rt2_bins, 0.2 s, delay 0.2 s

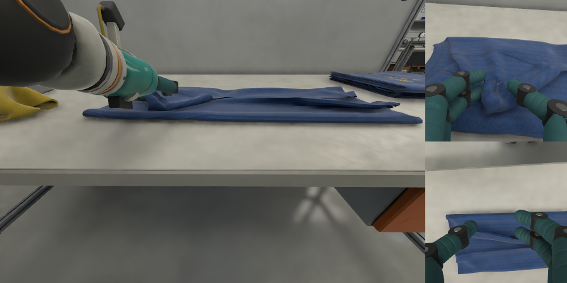R 399 -246 991, 0 -1 -100, 1 100 -1, 45, tips 0 -32 146, 12 30 147, -12 31 147. L 506 120 851, 92 -2 -40, -2 -100 0, 25, tips 0 22 146, 12 -20 147, -12 -20 147. Base. Head 0 32. Camera 185 0 930, 85 0 -53, 0 -100 0

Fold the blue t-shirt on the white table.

0 128 128 128 128 128 128 164 128 128 128 128 128 128 128 128 128 126 128 129 128 132 128 175 128 130 128 128 126 128 128 126 128 128 128 128 128 128
